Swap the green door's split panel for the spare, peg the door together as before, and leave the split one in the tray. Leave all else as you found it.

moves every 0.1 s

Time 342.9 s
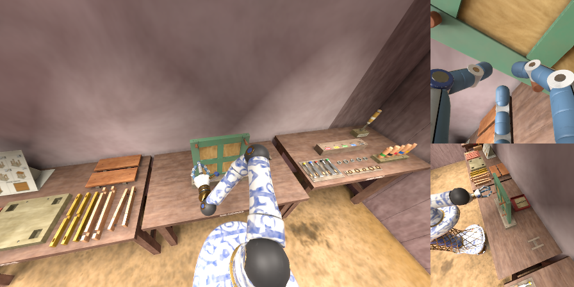C543 R476670381474500597499600500027t500478646i518510646m482511646e543610348 E490543

R501546493500498500500
R501535494500498500500e489526501
R501519497e493513500
R501506499
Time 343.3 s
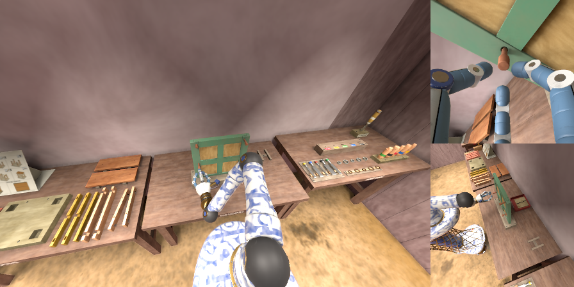C543 R477683379472499596498600501027t500478646i518510646m482511646e540623348 E490543

R501501500
hold
R499499502
R498499507501504500500
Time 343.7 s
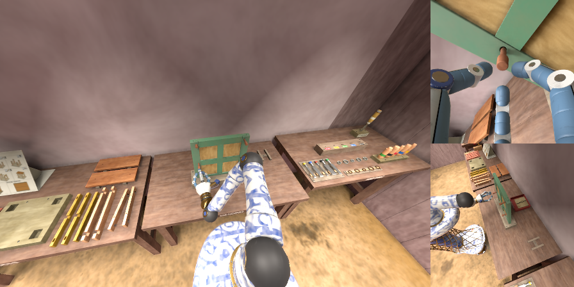C543 R476683380472499596499600500027t500478646i518510646m482511646e540623348 E490543

R496500513501507500500
R495500515500508500500t500500501m500500501
R496500514500507500500
R498500508
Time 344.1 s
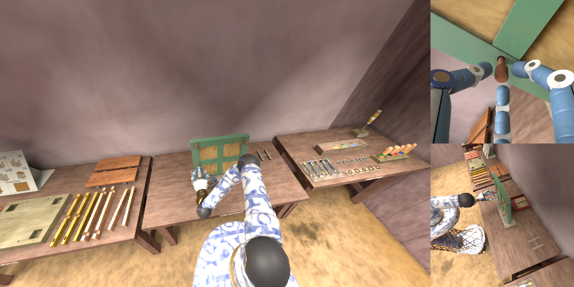C543 R475683386483498599499600501027t500478647i518510646m482511647e538626348 E490543

R499500503
hold
Rt500503500i498499501m503498500
Rt500506500i496498501m505496500
Ri496498500
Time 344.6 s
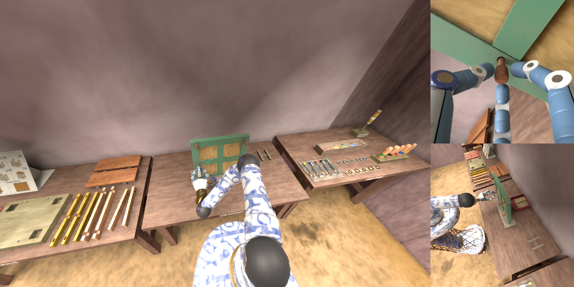C543 R475683386483498599499600501021t500482647i516509647m484509647e537626348 E490543

Rt500506500i494497500m505496500
Rt500504498i494497497m506497497
Rt500515492i481489488m519489488
Rt500519489i476486483m523487483
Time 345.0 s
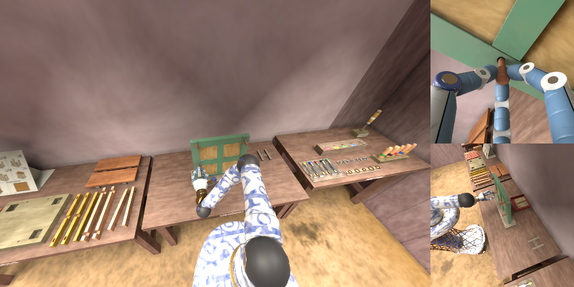C543 R475683386483498599499600501011t500486646i512507646m489506645e537626348 E490543

Rt500517491i479487486m520489487
Rt500521487i473484479m525486480
Rt500524484i469482475m529484476
Rt500525483i468481473m530483474
R500499500t500526483i468480472m531483474
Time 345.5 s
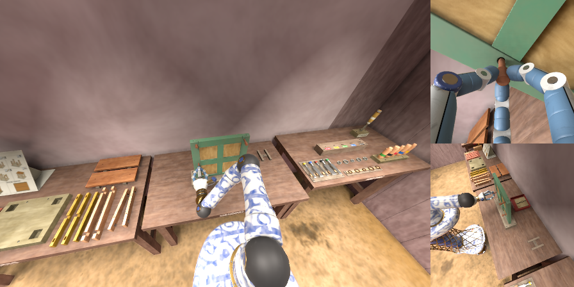C543 R475683386483498599499600501010t500488645i512507646m490506645e537626348 E490543

R499498504498500500500t500526483i467480471m531482473
R499498508497500500500t500524484i469481473m529483475
R498498512t500519489i475484481m523487483
R498499515i474483480m525486482
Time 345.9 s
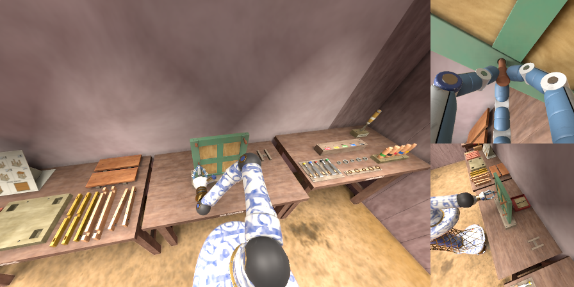C543 R474682389483501599499600499010t500488645i512508645m490506645e538624349 E490543

R497500519t500524485i470481474m529484476
R497500521t500527482i466479469m532482471
R497501521t500528480i465478467m534481469
R497501520
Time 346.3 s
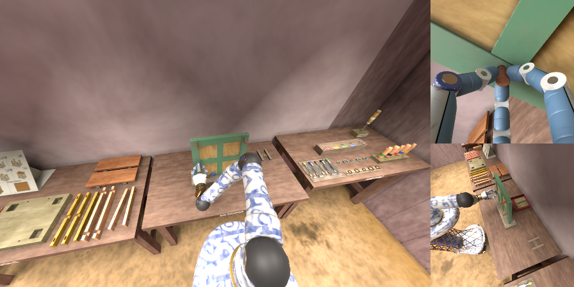C543 R473682394483501599499600499009t500488645i512507645m490505644e539623349 E490543

R497501516t500529480i464479467m535480468
Rt500530479i463478466m535480466
R499501510t500532477i462478463m537480463
Ri462477462m537479463
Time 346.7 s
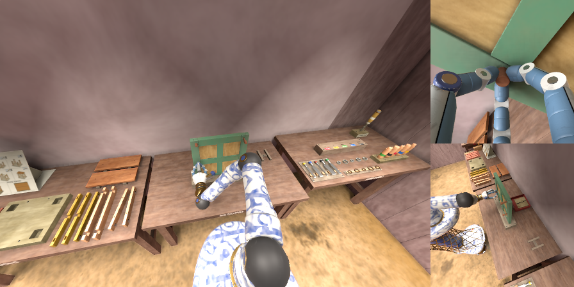C543 R473682395483501599499600499009t500488645i511507645m490505644e539623349 E490543

Rt500525484i469481474m530483475
R499501506t500509495i488493493m512493493
R500501503501499500500t500499500i500500501m500500501
R500500500t500499500i501501500m499501500
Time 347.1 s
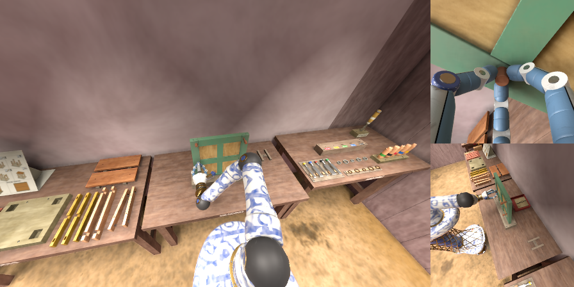C543 R473682394482501598499600499012t500485645i513508646m489505645e539623349 E490543

R501499497502499500500i499500500
Ri500500499
Rt500497499i503501499m498501499
Rt500493500i506503500m493504500
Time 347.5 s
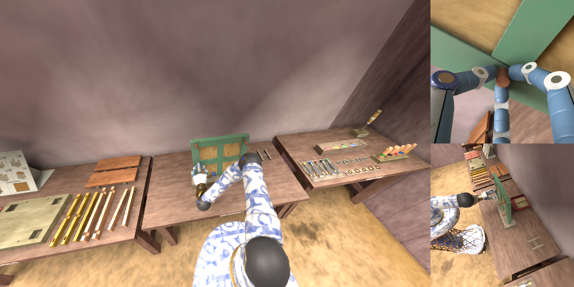C543 R474682394481499598499600501016t500484645i514509645m487507645e539624349 E490543

Rt500492501i507503501m492506501
Rt500495502i507503502m494505502
R501500498i506503502m497502502e497499500
R503499488499500500500i505502502e500499500
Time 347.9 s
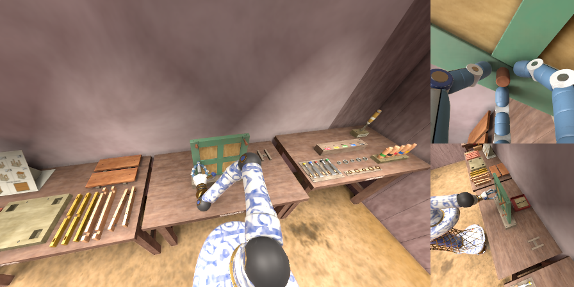C543 R474682393481499598499600501031t500477646i521512647m480512647e539623348 E490543

R508497480498500501500i501500500e504496500
R518492483494501502500i498499500e517487499
R527486492489502503500t500501500i496498500m502499500
R536481497484503505500t500503499i496498498m504498498
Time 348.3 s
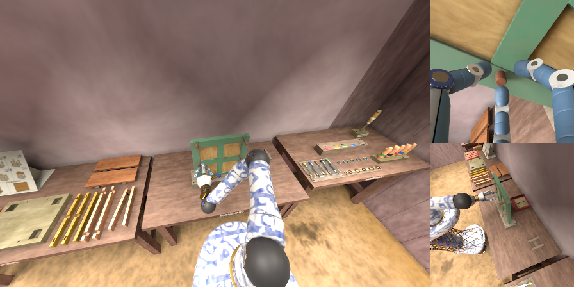C543 R483678387483511598495599488030t500478647i520512647m480511647e546618348 E490543

R541477499482503506500t500508497i490495495m511494495
R543477499482503505500t500500501i499500500m501500500
R543478499482503505500t500498501m498502501
R547479500483503505500
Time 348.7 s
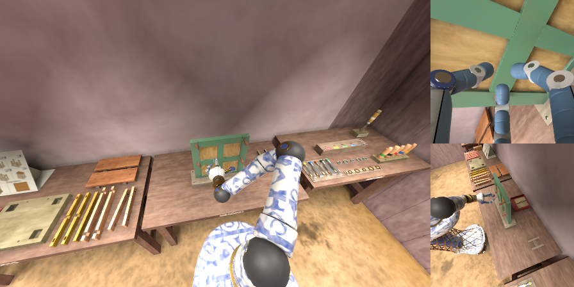C543 R501669386485535593486592463024t500479647i517510646m483510646e569597338 E490543

R552482501486503504500
R553490501492502502500i501500500
R552499502499500500500
R547510505508499498500
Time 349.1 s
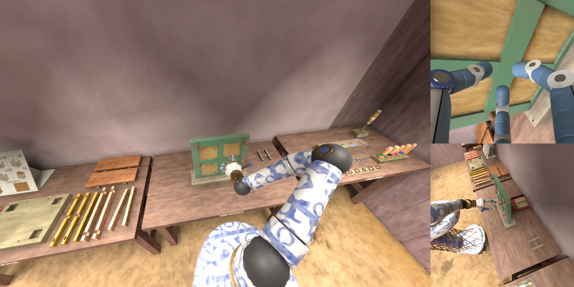C543 R523667387486542590484589456027t500478647i519511646m482511646e586582319 E490543

R542518506514498496500
R535522506517498495500e525547494
R529523505519498494500e520549497
R526524505519497494500e517549496
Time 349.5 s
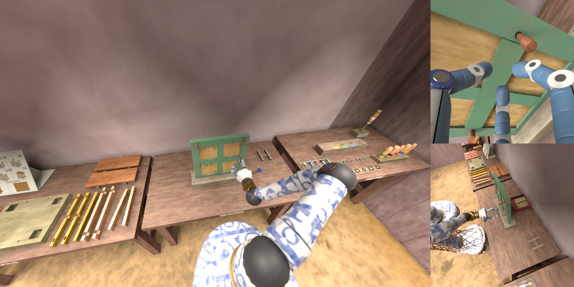C543 R538675390486519597493598480027t500478647i519511646m482511646e598600315 E490543

R525522504518497495500e512546495
R521519503516498496500
R515515503512498496500
R508507502507499498500
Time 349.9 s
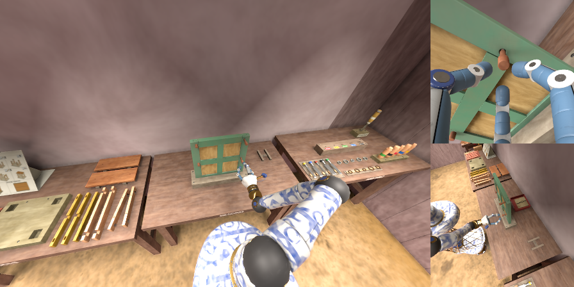C543 R546682391483500598499600500027t500478647i519511646m482511646e602616313 E490543

hold
R500500500
hold
hold
hold
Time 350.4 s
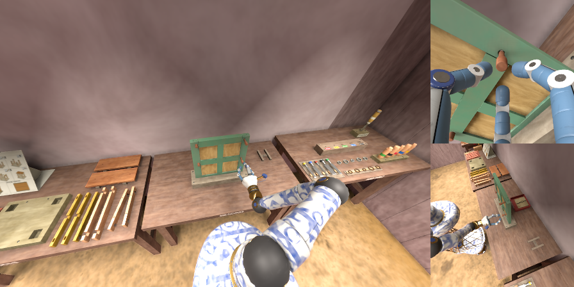C543 R546682391483499599499600501027t500478647i519511646m482511646e602617313 E490543

R499500507
R498500515500499500500
R497500517
R498500514
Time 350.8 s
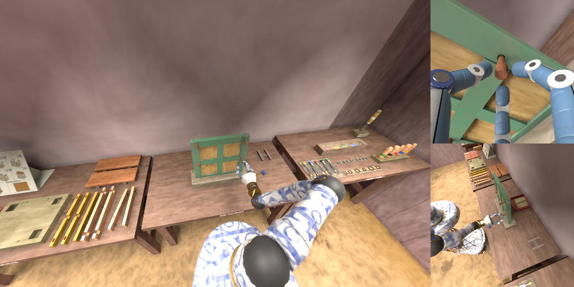C543 R546682397482499598499600501027t500478647i519511646m482511646e601617315 E490543

R499499508
R499499503
hold
Rt500503500i498499500m501499500
Rt500505500i496498500m506496500
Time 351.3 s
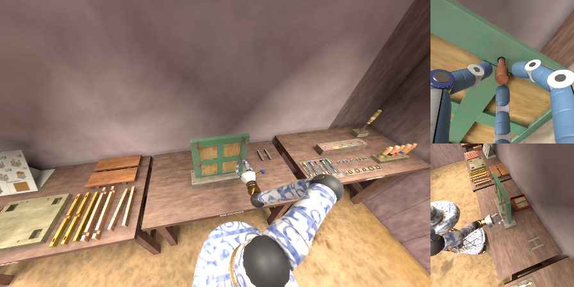C543 R545682398482499598499600501027t500479647i519511646m482511646e600617316 E490543

Rt500505500m503498500
Rt500505500i496498500m503498500
Rt500505500i496498500m504498500
Rt500501500i496498500
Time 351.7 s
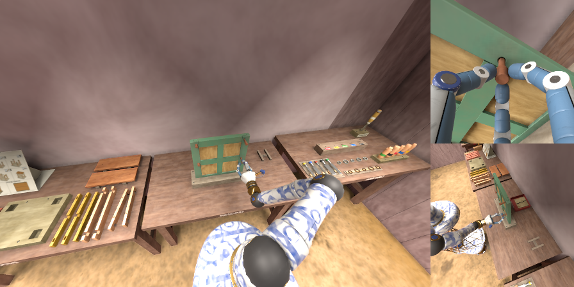C543 R545682398482499598499600501016t500485647i514508647m486508646e600617316 E490543

Rt500501500i499499500m500499500
Rt500511494i486491491m512493492
Rt500522487i475485481m523486482
Rt500525484i471483476m527484478
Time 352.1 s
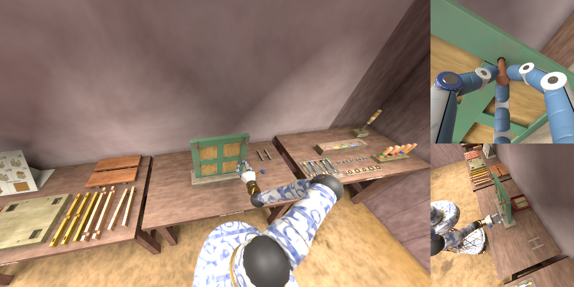C543 R545682398482499598499600501010t500487646i512507645m489506645e600617315 E490543

R500500499t500521488i475485481m523487483
Rt500525484i470482475m528484477
Rt500528481i466480470m532482472
Ri466479469
hold
R500500499i467480470
R499499503498500500500
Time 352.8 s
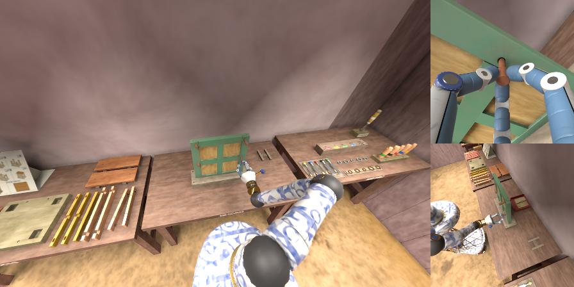C543 R545682399482499598499600501009t500488645i512507645m490506644e600618316 E490543

R498499508497500499500
R498499512t500523486i472482477m526485480
R498500515t500521487i474483479m524486482
R497500519t500524484i470481474m528484477
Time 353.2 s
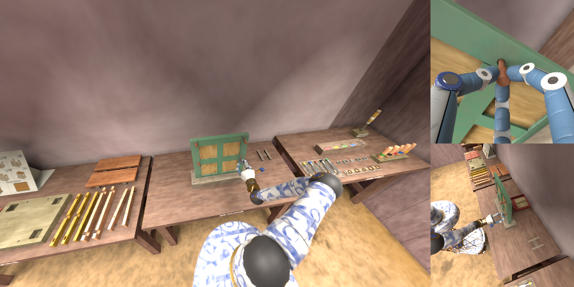C543 R545682402482501598500600499010t500488645i512508645m489506644e599616318 E490543

R496500521t500527481i467479469m532482472
R496501521t500530478i465479466m534480468
R497501521t500531478i464478465m535480467
R497501516t500532477i463478463m536480465
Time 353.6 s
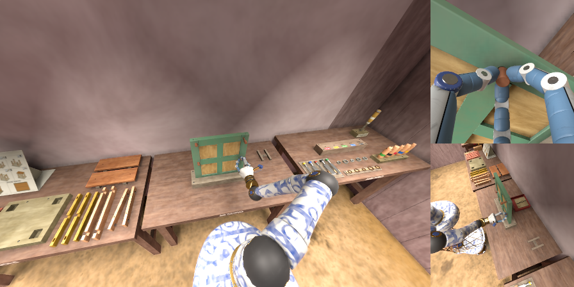C543 R544682408482501598500600499009t500488645i511508644m489505644e597617320 E490543

Rt500532476i462477462m537480464
hold
hold
R499501506t500518489i478486484m522488485
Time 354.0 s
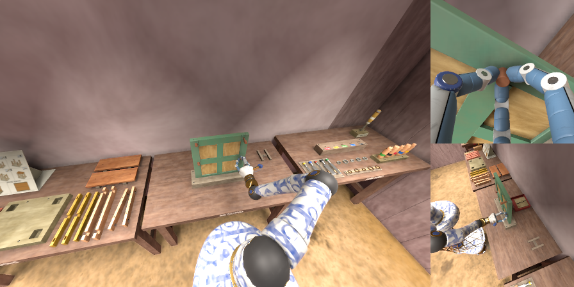C543 R544682408482501598500600498009t500488645i511508644m489505644e597616320 E490543

R499501502501500500500t500501500i499500500m501500500
R500500499502500500500t500499500i501500500m499500500
R500500497502500500500i499500500m501500500
R500500497t500500499i499500499m500500499
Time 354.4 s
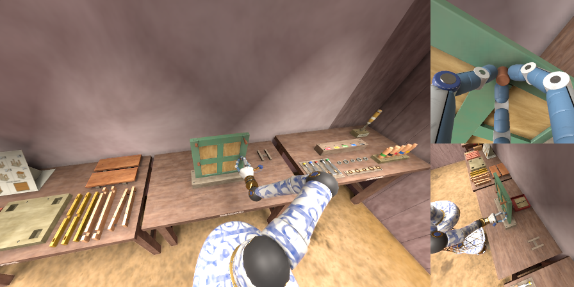C543 R544682406483499598500600500014t500485646i513509646m488506645e597617319 E490543

Rt500500499i500500499m500500499
Rt500494500i504502500m495503500
Rt500492501i506503501m492505502
Rt500492501i507503501m492505502
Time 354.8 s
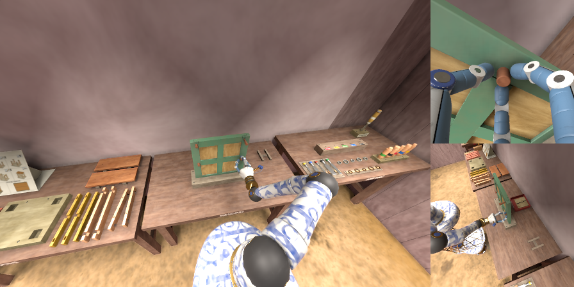C543 R544682406482499598500600501025t500479646i517511646m483509645e597618319 E490543

R500499498t500496501i504501501m496503502
R502498489
R503495479500502500500
R501486477500507500500e505491494
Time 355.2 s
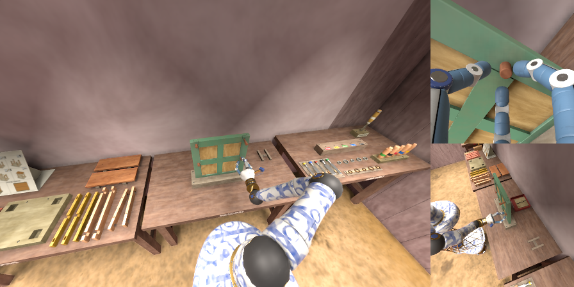C543 R545680400485500599500600500031t500477646i520511646m480511646e599617317 E490543

R498475480500511500500t500502500i498499500m501499500
R495464483500514500500t500505498i494497497m506496497
R496457483500514500500t500501500i499499500m501499500
R498455486500509500500t500505498i493496497m507496497
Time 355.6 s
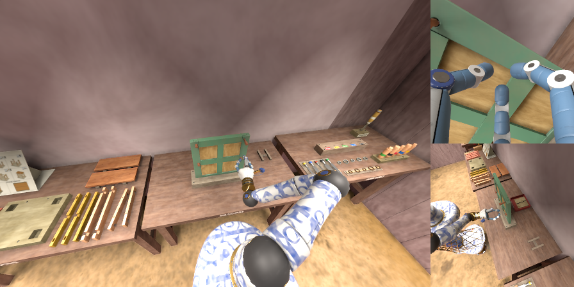C543 R544664392503500600500600500024t500480646i517510645m483509645e600610315 E490543

R502455491501501501500t500498501i502501501m498502501
R506454496501492501500i502501501
R508456499501486500500m496502502e505442462
R507464501501486500500t500499501e501450465
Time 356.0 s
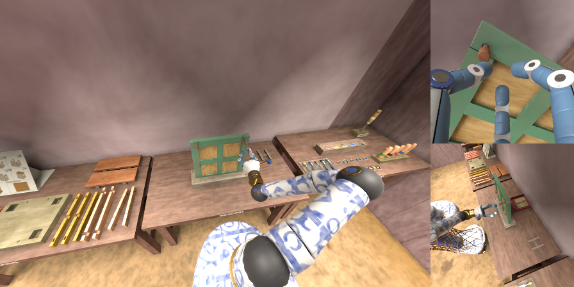C543 R546646391491500600499600500027t500478646i518510646m482511646e602591304 E490543

R506474501500488500500
R503487501
R502495500
hold
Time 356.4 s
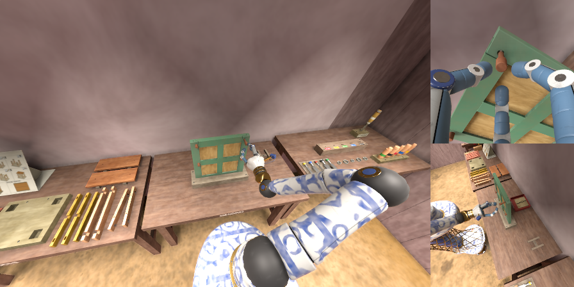C543 R547641391483500599499600500027t500478647i519510646m481511647e601581296 E490543

R500500500
hold
hold
hold
R499500500
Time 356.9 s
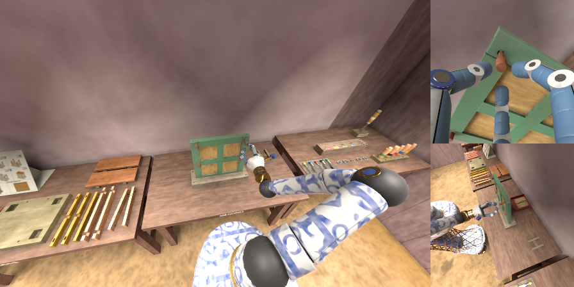C543 R547641391483500599499600500027t500478647i519510646m481511647e602581296 E490543

hold
hold
hold
R499501508501499500500
R497502515502499501500
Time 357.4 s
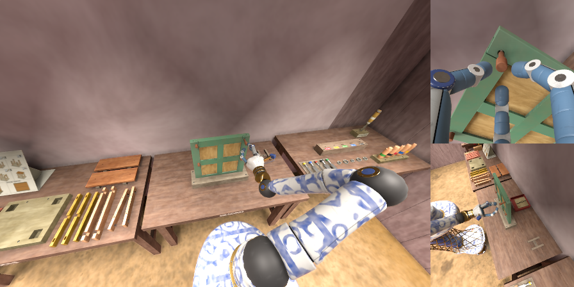C543 R546641392483499598499600501027t500478647i519510646m481511647e602582297 E490543

R497501517
R497500514501500500500
R499499508
hold
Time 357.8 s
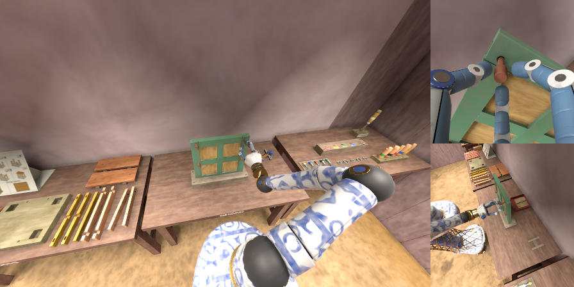C543 R545641398482497598499600503027t500478647i519510646m481511647e601585301 E490543

R500500500
Rt500503500i498499501m503499500
Rt500506500i494497501m505498500
Ri496498500
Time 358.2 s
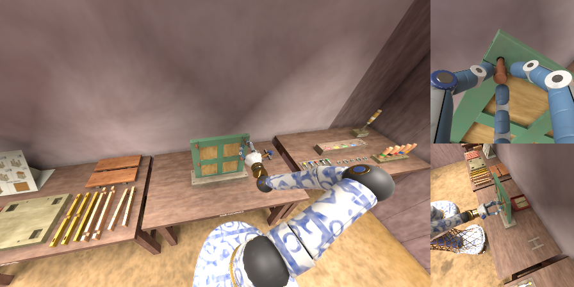C543 R545641398482497598499600502021t500482647i516509647m484509647e601585301 E490543

Rt500506500i495497500m505497500
Rt500500499i496498500m504497500
Rt500504498i494497498m505497498
Rt500512493i485491490m514492491
Rt500518491i479488485m519489486
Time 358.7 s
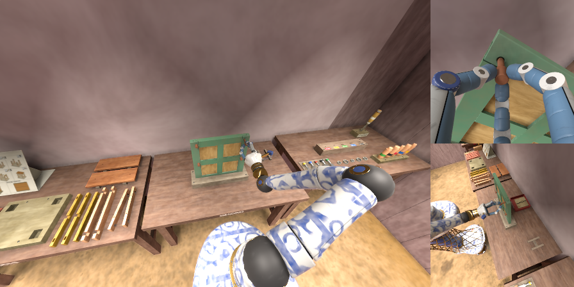C543 R545641398482497598499600502011t500486646i512507646m489506646e601585301 E490543

Rt500518490i478487484m521488485
Rt500520489i476486482m523487483
Rt500520488i475486481m524486482
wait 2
R499499505498500500500
R498498510496500499500t500520488i474485480m524486481
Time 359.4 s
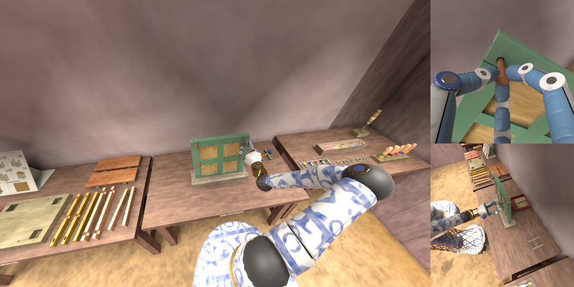C543 R545641400482499598499600501010t500487645i511507646m489507645e601584301 E490543

R498498514
R498500515
R497500519t500524485i470482474m529483476
R496501523t500529480i465479467m533481469
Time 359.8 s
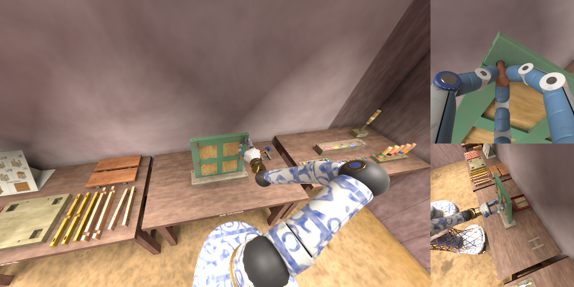C543 R544641404482501598500600499010t500487645i511507645m489506644e599583304 E490543

R496501524t500532476i462477460m537478462
R496501522t500533475i462477459m538478461
R497502517m538478461
R498502512499500500500t500534474i461477457m538478460
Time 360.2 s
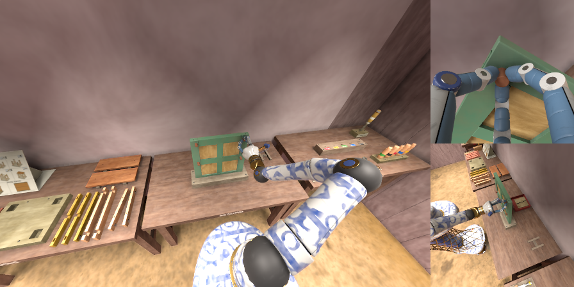C543 R543641409482501598499600499009t500487644i510507645m489506644e597584307 E490543

Rt500535473i460476456m539478458
hold
Rt500528481i467480469m533481471
R499502505t500510495i486492492m513493493
R500501500t500499500i500500501m500500501
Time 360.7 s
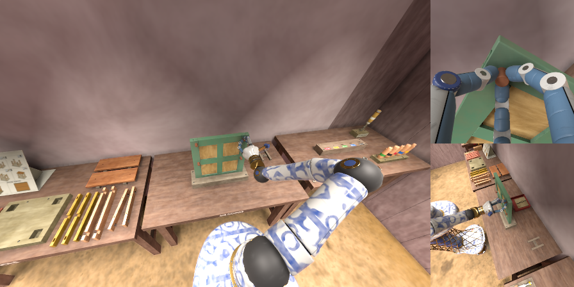C543 R543641408482501598499600499010t500486645i511507645m489506644e597584307 E490543

R501500496499501500500t500499500i500501500m499501500e497495499
R501500494t500501499i499500499m501500499
R501500495500501500500t500501499i499500499m501500499
Rt500498499i502501499m498502499
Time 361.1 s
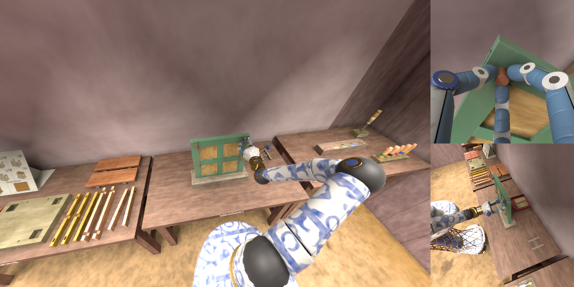C543 R544641406484502599499600498014t500485645i513508646m487507645e597582305 E490543

Rt500494501i506503500m494504501
R500499500t500491501i508504500m492505501
Rt500494502i506503501m494503502
R500500498t500496501i505502501m495502501
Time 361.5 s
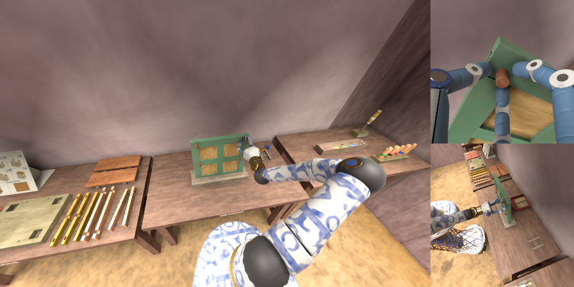C543 R544641406484502599499600498030t500477646i520512646m480511646e597582305 E490543

R502500488t500493501i507504501m493504501
R506499478498500500500t500488500i511506501m489507501
R513496476494500499500t500487500i511507500m489507500
R519495480489499498500i508505500m492505500
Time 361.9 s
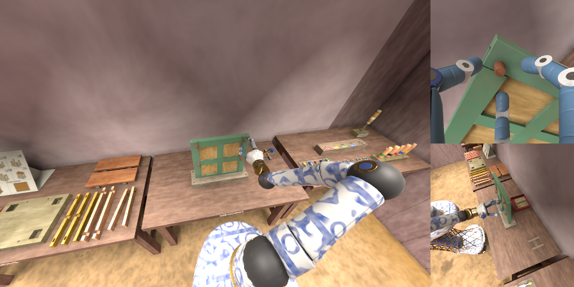C543 R548640397484508598501600492054t500464647i530517646m470518646e598578299 E490543

R524495482485499498500
R526494481483499498500e485459457
R523494484485499497500e490472460
R518496488489499498500e496486468
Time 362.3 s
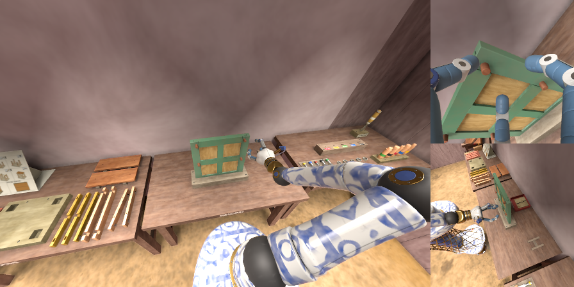C543 R558639390483530594504595471060t500462647i533519646m467519646e594562282 E490543

R510498494494500499500e499495482
R503499498
R500500500499500500500
R500500500
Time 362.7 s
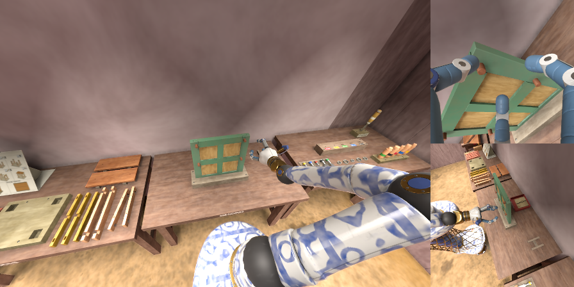C543 R560638389483534593505594467060t500462647i533519646m467519646e593561277 E490543

hold
hold
hold
hold
